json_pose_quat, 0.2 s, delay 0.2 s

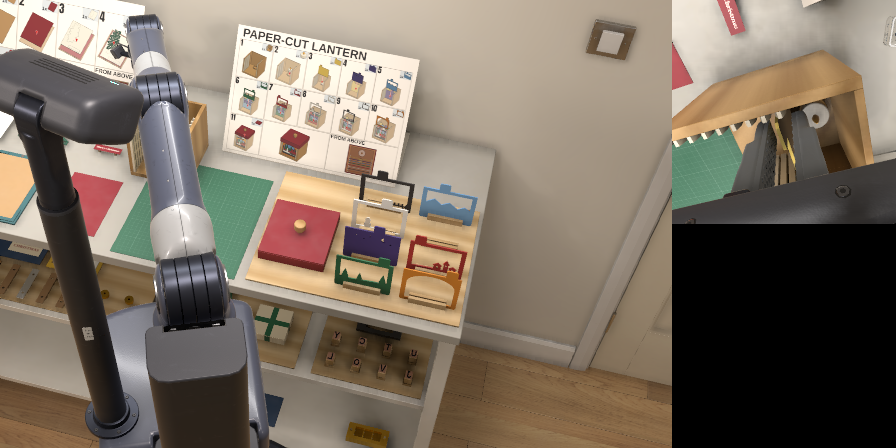R 725 52 123, -3 1 -100, 91 -41 -3, 16. Base. Camera -895 -8 1583, 64 -15 -75, -17 -98 5
{"arm": {"position": [0.725, 0.052, 0.123], "rotation": [0.013, -0.839, -0.543, 0.011], "gripper": 0.016}, "base": [0.000, 0.000, 0.000]}

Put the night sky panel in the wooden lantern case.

{"arm": {"position": [0.712, 0.038, 0.170]}}
